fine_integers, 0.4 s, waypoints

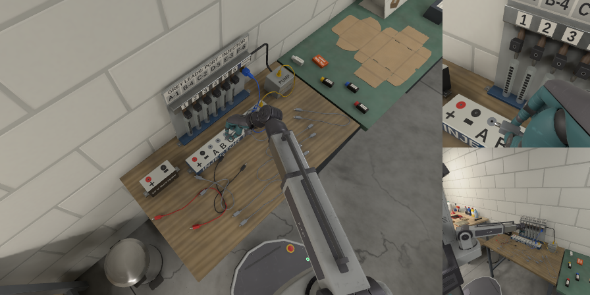R 714 -49 952, -11 38 -92, 97 26 -1, 0, tips 16 41 121, 15 64 122, 7 32 70, -8 29 65, -17 31 57. Base. Camera 269 228 1949, 38 -20 -90, -50 -87 -2
71375,-4898,95212,-17018,-22175,-3329,0,1586,4125,12110,1541,6442,12240,703,3244,7047,-778,2860,6454,-1677,3072,5665,0,0,0

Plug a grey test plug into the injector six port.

75614,-9726,97879,-22501,-17714,-4192,28,1856,5941,11299,1821,4514,11706,702,3236,6975,-812,2837,6336,-1610,3070,5791,-3,12,-1
